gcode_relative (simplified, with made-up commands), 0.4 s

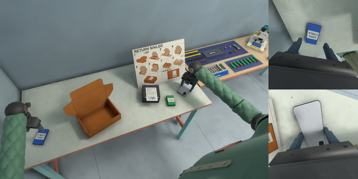R 611 -552 15, 0 0 -100, -97 -24 0, 72. L 807 480 100, 0 1 -100, -61 -79 -1, 74. Base. Camera 174 268 1007, 50 -37 -78, -55 -83 4

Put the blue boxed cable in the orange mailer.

T1 G91 G1 X0.0 Y0.0 Z0.0 A0.0 B0.0 C0.0 S66.9
T2 G91 G1 X0.1 Y3.5 Z-32.5 A-0.4 B0.2 C-0.5 S70.2
